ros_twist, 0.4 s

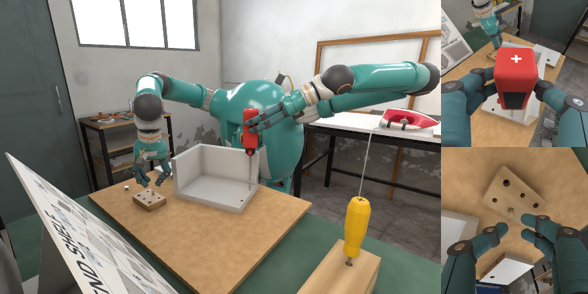R 589 -80 79, -11 -23 -97, 52 -84 14, 17, tips 0 -17 146, 12 17 147, -12 16 147. L 421 166 243, 31 -82 -48, -94 -35 0, 35, tips 0 26 145, 12 -26 146, -12 -26 145. Base. Camera 1002 434 391, -80 -51 -32, -54 84 -3

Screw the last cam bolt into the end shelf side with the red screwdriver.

right_twist: {linear: {x: 0.000, y: 0.000, z: 0.000}, angular: {x: 0.00, y: 0.00, z: 0.00}}
right_gripper: {position: 0.017}
right_thumb: {thumb_x: 0.000, thumb_y: 0.000, thumb_z: 0.000}
right_index: {index_x: 0.000, index_y: 0.000, index_z: 0.000}
right_middle: {middle_x: 0.000, middle_y: 0.000, middle_z: 0.000}
left_twist: {linear: {x: 0.000, y: 0.001, z: -0.004}, angular: {x: 0.00, y: 0.00, z: 0.00}}
left_gripper: {position: 0.021}
left_thumb: {thumb_x: 0.000, thumb_y: 0.000, thumb_z: 0.000}
left_index: {index_x: 0.000, index_y: 0.000, index_z: 0.000}
left_middle: {middle_x: 0.000, middle_y: -0.004, middle_z: 0.003}
cmd_vel: {linear: {x: 0.000, y: 0.000}, angular: {z: 0.000}}
